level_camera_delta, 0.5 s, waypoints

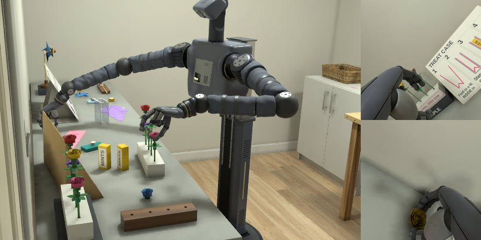R -657 702 2140, 0 100 0, -99 0 -17, 40, tips 15 17 124, 24 72 126, 6 72 126, -10 40 64, -21 39 57. L -97 508 1505, -49 77 -41, 77 60 20, 50, tips 15 -15 124, 24 -79 126, 6 -79 125, -10 -40 66, -22 -39 59. Base. Camera 732, 1 29 96, 100 -2 0

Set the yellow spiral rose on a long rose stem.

R507482495500499500496t500502500i500499500m500499500r500500500l500500500 L500502499500500500501t500500500i500500500m500501500r499500500l500500500 B500500500
